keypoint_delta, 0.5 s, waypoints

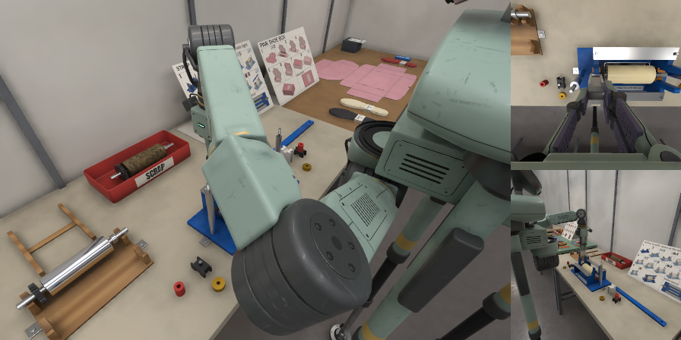R -67 378 459, 0 100 -1, 60 0 80, 23. Base. Camera 1385, 2 65 76, 100 -3 0

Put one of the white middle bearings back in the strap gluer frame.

R501524501506500509495500494 B500500500
